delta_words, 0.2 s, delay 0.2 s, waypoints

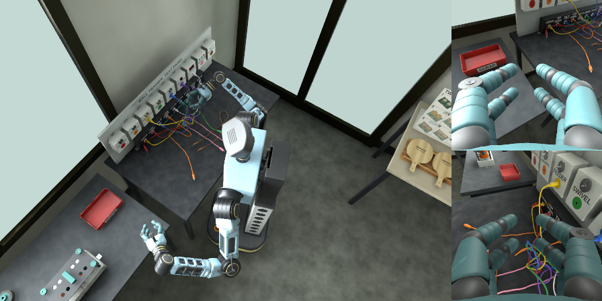R -158 1478 1042, -72 42 -55, -61 0 79, 22, tips 19 -19 131, 19 19 131, -19 19 131, -19 -19 131. L -312 1478 344, -42 42 80, 88 0 47, 22, tips 19 19 131, 19 -19 131, -19 -19 131, -19 19 131. Base. Camera 1731, 2 89 45, 100 -3 0

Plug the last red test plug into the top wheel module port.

R right 1 tipaway 0t500500500i500499500m500501500r500500500 L left 10 down 10 away 41 tipaway 0 open 1t500501500i500500500m500500500r500500500 B500500500
